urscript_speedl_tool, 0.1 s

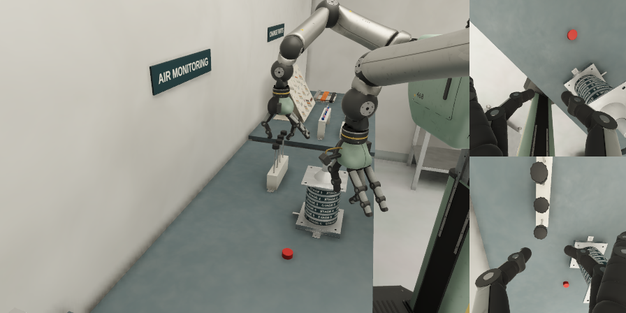R 160 450 1121, 1 100 -2, 97 -1 -23, 50, tips 0 -34 145, 23 101 131, 0 33 146, -23 102 129. L 278 445 714, 1 100 1, -40 -1 92, 40, tips 0 30 145, 23 -103 129, 0 -27 146, -23 -103 129. Base. Camera 681, 0 43 90, 100 1 0

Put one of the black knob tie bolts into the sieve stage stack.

speedl(in_tool([0.057, -0.032, 0.026, -0.01, 0.02, -0.43]), a=5) # right
rq_move(154) # right
set_thumb([0.000, 0.000, 0.000]) # right
set_index([0.000, 0.000, 0.000]) # right
set_middle([0.000, 0.000, 0.000]) # right
set_ring([0.000, 0.000, 0.000]) # right
speedl(in_tool([-0.003, 0.005, -0.001, 0.00, 0.00, 0.00]), a=5) # left
rq_move(175) # left
set_thumb([0.000, 0.000, 0.000]) # left
set_index([0.000, 0.000, 0.000]) # left
set_middle([0.000, 0.000, 0.000]) # left
set_ring([0.000, 0.000, 0.000]) # left
set_base([0.000, 0.000, 0.00])
